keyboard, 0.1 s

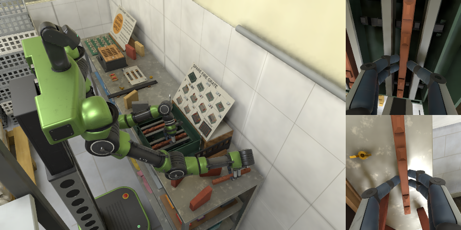R 335 1204 731, 3 100 -8, 36 -9 -93, 12, tips 0 -14 144, 12 15 146, -12 16 146. L -10 1183 959, -4 100 8, 48 9 -87, 15, tips 0 16 144, 12 -16 146, -12 -16 146. Base. Camera 1247, 1 71 70, 100 -1 0

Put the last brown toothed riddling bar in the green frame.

R> a1 r14 x12 L> z2
